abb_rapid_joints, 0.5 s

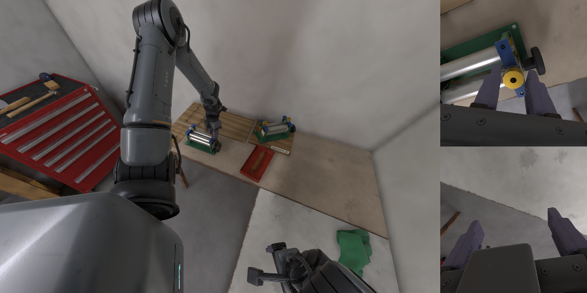R joints 135 0 -119 122 -43 25 -149, 319 24 243, 0 0 -100, 0 -100 0, 94. L joints -12 128 -55 108 -17 20 -48, 217 651 125, 0 0 -100, 45 -89 0, 35. Torso joints 644. Base. Head 82 52. Camera 171 74 754, 9 61 -79, 99 -14 0
T_ROB_R: MoveAbsJ [134.9,-0.4,-119.1,121.7,-42.7,24.7,-149.3], vmax, fine, tool0;
T_ROB_R: g_MoveTo 94.0;
T_ROB_L: MoveAbsJ [-11.6,127.8,-55.0,107.8,-17.0,19.9,-47.9], vmax, fine, tool0;
T_ROB_L: g_MoveTo 35.5;
Set_torso [643.6];
Set_base [0.0,0.0,0.0];
Set_head [81.7,52.2];

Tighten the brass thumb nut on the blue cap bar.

T_ROB_L: MoveAbsJ [0.3,122.8,-56.5,107.0,-29.4,18.3,7.6], vmax, fine, tool0;
Set_head [81.6,52.2];
